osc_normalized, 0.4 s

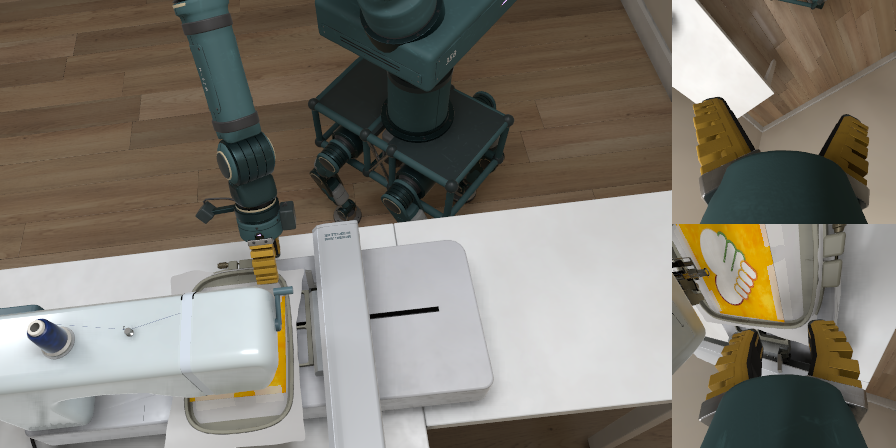R 205 -679 150, 32 -32 -89, -64 63 -45, 50. L 465 -16 436, 0 0 -100, 0 100 0, 87. Camera 619 -890 1007, -38 34 -86, 76 64 -8

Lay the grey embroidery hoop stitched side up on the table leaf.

[-0.194, -0.070, -0.054, 0.182, 0.184, -0.001, -0.11, 0.000, 0.001, 0.000, 0.000, 0.000, 0.000, -1.00]
